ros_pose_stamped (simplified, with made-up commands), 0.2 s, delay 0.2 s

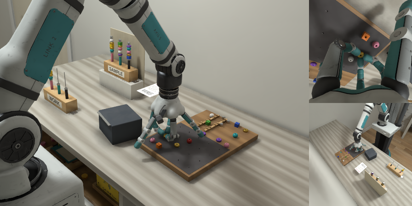R 565 33 39, 0 0 -100, 43 90 0, 13, tips 0 -14 132, 108 -35 134, 9 12 132, -9 12 132, -107 -35 134. Base. Camera -111 -565 622, 64 62 -46, 71 -70 3
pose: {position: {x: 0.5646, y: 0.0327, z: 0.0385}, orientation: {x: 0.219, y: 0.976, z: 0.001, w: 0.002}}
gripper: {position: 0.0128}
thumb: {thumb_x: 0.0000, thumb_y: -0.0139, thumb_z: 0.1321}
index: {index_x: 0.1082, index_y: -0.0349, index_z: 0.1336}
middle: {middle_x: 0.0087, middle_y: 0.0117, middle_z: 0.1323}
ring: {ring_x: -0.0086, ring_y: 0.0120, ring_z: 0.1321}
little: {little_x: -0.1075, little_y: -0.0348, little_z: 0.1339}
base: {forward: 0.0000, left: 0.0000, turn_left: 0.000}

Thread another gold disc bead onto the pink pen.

pose: {position: {x: 0.5514, y: 0.0979, z: 0.0992}, orientation: {x: 0.283, y: 0.959, z: 0.000, w: 0.003}}
gripper: {position: 0.0000}
thumb: {thumb_x: 0.0000, thumb_y: -0.0079, thumb_z: 0.1282}
index: {index_x: 0.0993, index_y: -0.0323, index_z: 0.1397}
middle: {middle_x: 0.0046, middle_y: 0.0066, middle_z: 0.1283}
ring: {ring_x: -0.0056, ring_y: 0.0080, ring_z: 0.1291}
little: {little_x: -0.1024, little_y: -0.0328, little_z: 0.1380}
